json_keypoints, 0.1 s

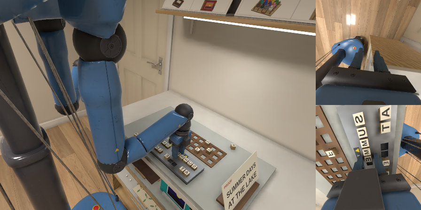R 390 -235 890, 0 0 -100, -100 1 0, 34. L 249 459 919, 0 0 -100, 100 0 0, 34. Base. Camera -104 -613 1502, 59 63 -51, 75 -66 4
{"right": {"points": [389.7, -235.3, 1009.6, 416.4, -235.1, 889.5, 362.6, -234.8, 889.6]}, "left": {"points": [248.8, 459.4, 1039.2, 275.9, 459.0, 919.3, 222.1, 458.9, 919.1]}, "base": [0.0, 0.0, 0.000]}

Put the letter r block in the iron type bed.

{"right": {"points": [394.5, -237.5, 1030.4, 421.3, -237.6, 910.4, 367.5, -236.8, 910.4]}, "left": {"points": [248.9, 459.4, 1039.2, 276.0, 459.0, 919.3, 222.2, 458.8, 919.1]}, "base": [0.1, 0.0, 0.000]}
